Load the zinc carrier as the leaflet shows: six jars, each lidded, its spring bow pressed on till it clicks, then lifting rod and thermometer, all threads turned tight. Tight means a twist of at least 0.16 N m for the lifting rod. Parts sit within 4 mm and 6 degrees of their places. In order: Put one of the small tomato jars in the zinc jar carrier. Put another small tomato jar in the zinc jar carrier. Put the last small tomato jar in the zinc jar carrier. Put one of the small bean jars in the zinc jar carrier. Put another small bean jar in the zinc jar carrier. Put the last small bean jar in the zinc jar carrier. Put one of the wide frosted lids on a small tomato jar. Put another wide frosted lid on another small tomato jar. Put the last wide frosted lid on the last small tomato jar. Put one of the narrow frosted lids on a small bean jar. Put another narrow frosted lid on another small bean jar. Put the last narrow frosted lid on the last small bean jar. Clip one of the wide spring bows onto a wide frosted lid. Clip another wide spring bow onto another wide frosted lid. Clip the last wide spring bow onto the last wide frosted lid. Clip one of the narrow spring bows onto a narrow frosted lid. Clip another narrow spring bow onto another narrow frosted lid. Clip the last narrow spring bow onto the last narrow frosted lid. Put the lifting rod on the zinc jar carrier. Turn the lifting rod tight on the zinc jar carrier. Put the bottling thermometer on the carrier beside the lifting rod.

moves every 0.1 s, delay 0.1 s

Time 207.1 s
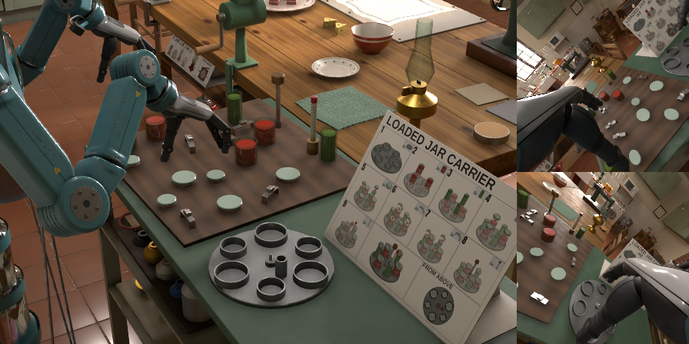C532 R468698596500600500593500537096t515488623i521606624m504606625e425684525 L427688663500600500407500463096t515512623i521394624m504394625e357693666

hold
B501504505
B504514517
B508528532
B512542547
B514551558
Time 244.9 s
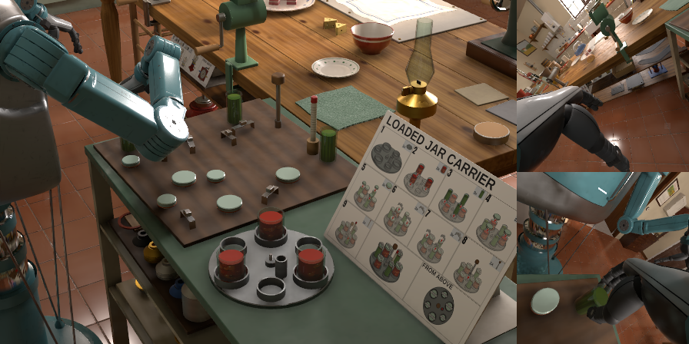C532 R417737697500600500404500529039t515520625i521574626m504573625e448705626 L364724773500600500445500416096t515512623i521394624m504394625e310725719

Rt503536486i499476492m500489496
R500494499t504538485i499472491m500487496
R501483499500501500500t504539484i499471490m501487496
R510476493501505500500t504540483
R524476482500510500500t504538484i498472490
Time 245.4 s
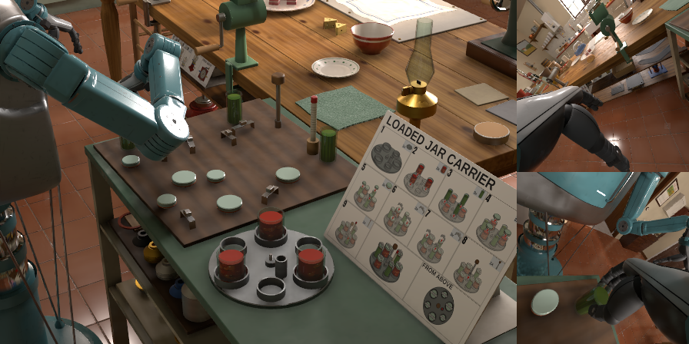C532 R417734697500600500404500529034t515523624i522573625m504572625e448705626 L364724773500600500445500416096t515512623i521394624m504394625e310725719

R536482472500515500500t504536485i498473491m501488496
R542489467500518500500t504534487i499475492m500489496
R545495465500519500500t503531489i499476493m500490497
R546498465499520500500t503530489i499477493
R547499465500520500500t503529490i499478493m501491497
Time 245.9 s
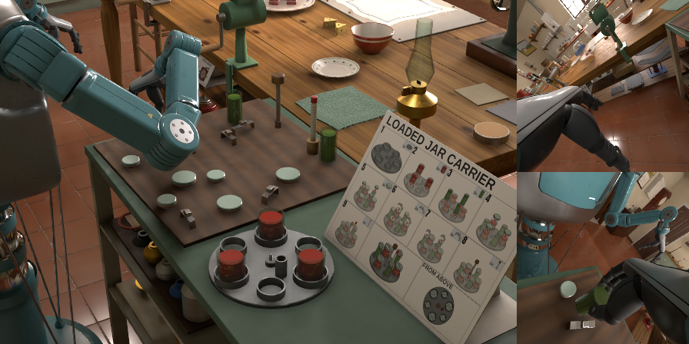C532 R437726681500600501417500556034t515523624i521573625m503573625e456700601 L364724773500600500445500416096t515512623i521394624m504394625e310725719

R547500465500520500500t503528491i499479494
R546500463500520500500
R543500461499520500500
R540499458499519500500t503528491m501492498
R537499455500519500500
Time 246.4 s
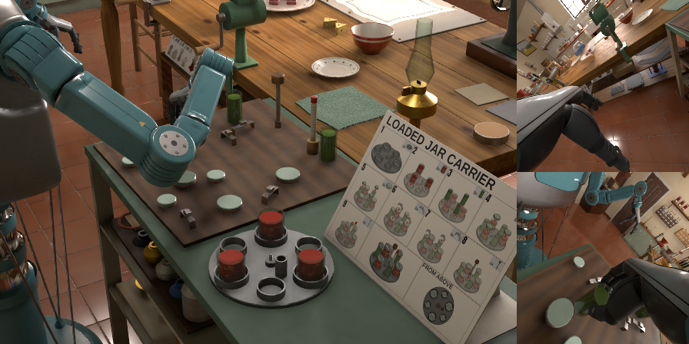C532 R459726664500600500440500580035t515523624i521573625m504572624e456693581 L364724773500600500445500416096t515512623i521394624m504394625e310725719

R530500456500518499500t503530490m501491498
R521500462499515499500i499478493
R514500467499512500500
R512500470500511500500e492459471
R510500473500510500500e490469476
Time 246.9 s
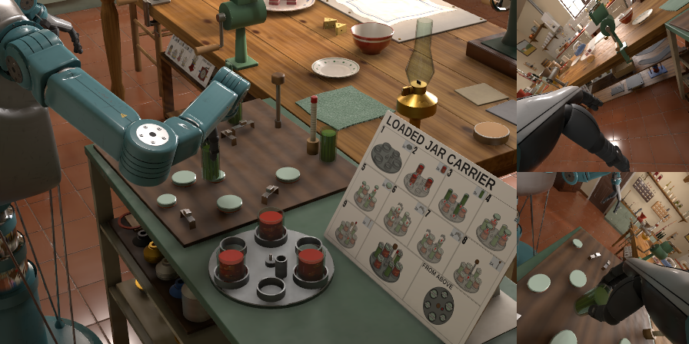C532 R473726643500600500466500594035t515523624i521573625m504572625e451678559 L364724773500600500445500416096t515512623i521394624m504394625e310725719

R507499476499508500500e484497482
R506500476499508500500e479518486
R506500475499509500500e477521487
R507500470499511500500e473521486
R510500459500514500500e465523484
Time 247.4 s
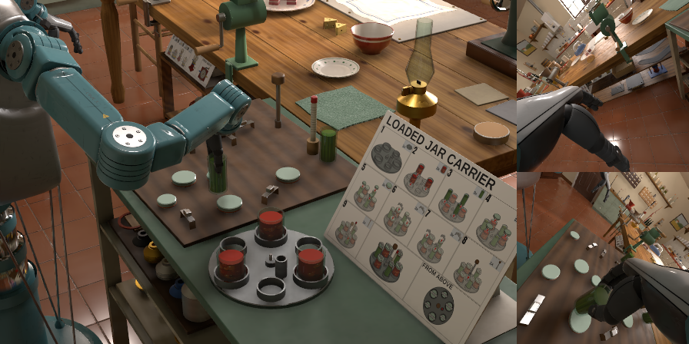C532 R477726629500600500483500599035t515523624i521573625m504572625e440678548 L364724773500600500445500416096t515512623i521394624m504394625e310725719

R513500447500518500500
R514501442499520500500
R513502444499520500500
R512504449499518500500
R510506457499515500500
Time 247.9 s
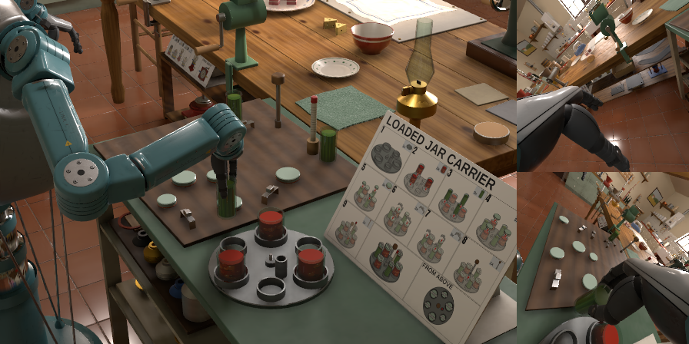C532 R483726605500600501513499599035t515523624i521573625m504572625e423687543 L364724773500600500445500416096t515512623i521394624m504394625e310725719

R507509470499510500500
R504509483499506500500
R502505493
hold
hold
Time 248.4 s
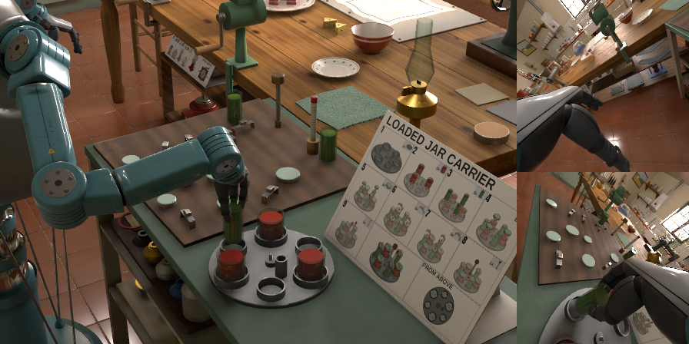C532 R486730591500600500529500596035t515523624i521573625m504572625e417689541 L364724773500600500445500416096t515512623i521394624m504394625e310725719

hold
hold
R499505500
R498510500
R498514499
R499513500501500500500
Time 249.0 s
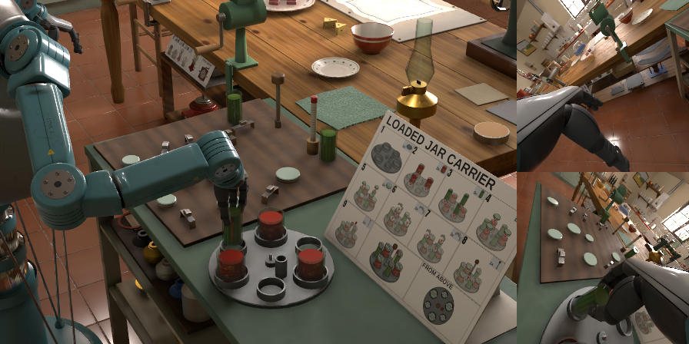C532 R486733591500600499529500596035t515523624i521573625m504572625e416690542 L364724773500600500445500416096t515512623i521394624m504394625e310725719

R500512500
R500510500t502523494i500484496m500493498
R500506500t501508498i500494499m500498499
Rt500499500i500501500m500501500e501496498
Rt500499500
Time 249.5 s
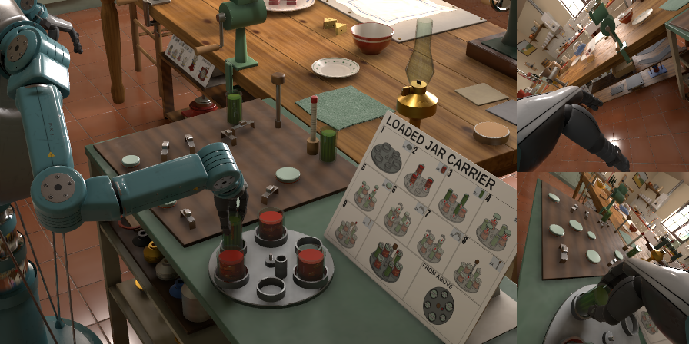C532 R486737591500600500529500596036t516522624i521573625m504573625e415692542 L364724773500600500445500416096t515512623i521394624m504394625e310725719

Rt500499500i499502500m500502500
Rt500499500i499502500m500503500
Rt500498500i500503500m500504500
Rt500497500i500503500m500502500
R500498500t500495500i500504500m500502500
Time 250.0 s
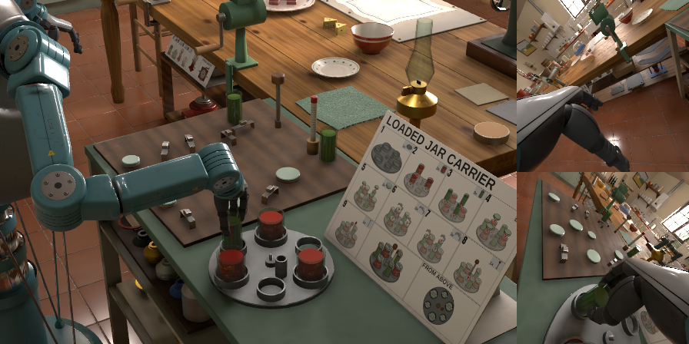C532 R486738590500600500529500596043t515519624i521577625m504577625e415691542 L364724773500600500445500416096t515512623i521394624m504394625e310725719

R500489500t500493500i500505500m500504500
R500479503i500503500
R500474518500502500500t500497500
R499475534500504500500t500498500i500501500m500502500
R499483548500505500500t500498500i500502500m500503500
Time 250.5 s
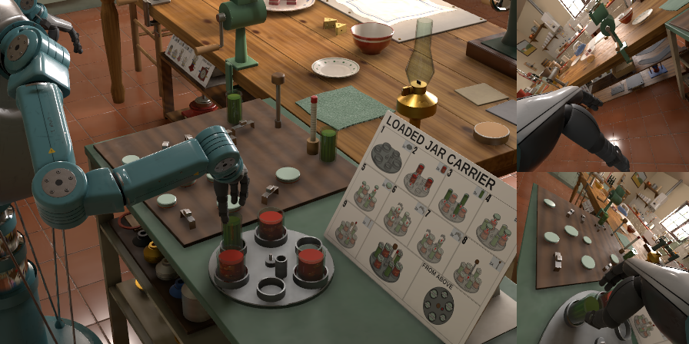C532 R485728597500600500531500595054t515512624i521581625m504581625e418688542 L364724772500600500445500416096t515512623i521394624m504394625e310725719

R499491555500506500500
R499496558500506500500
R498498558501506500500
R498500559501506500500
R498500557501506500500
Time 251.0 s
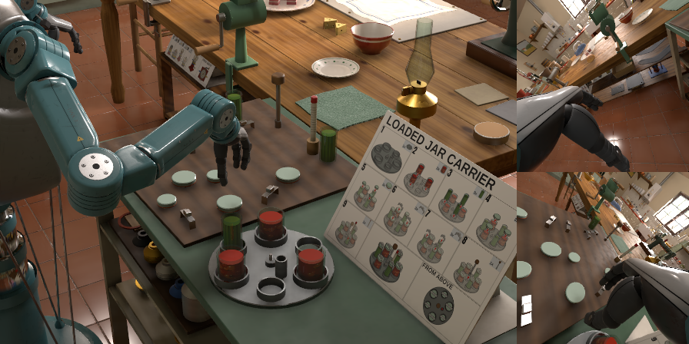C532 R485726624500600500540500591058t515511624i521583625m504584625e430685545 L364724773500600500445500416096t515512623i521394624m504394625e310725719

R499500548501505500500
R499500538501504500500
R500500531501503500500
R500501533501504499500e516518526
R500501542501505500500e511546538
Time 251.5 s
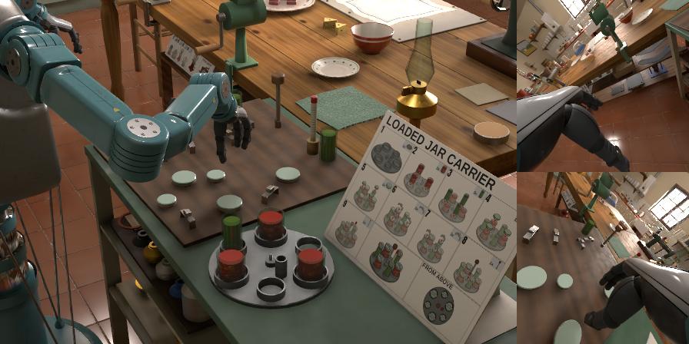C532 R484726647500600500548500587058t515510624i521583625m504584625e450677557 L364724773500600500445500416096t515512623i521394624m504394625e310725719

R499500552501505500500e511553551
R499499556500505500500
R498500558500506499500
R498500559500506499500
R498499559500506499500
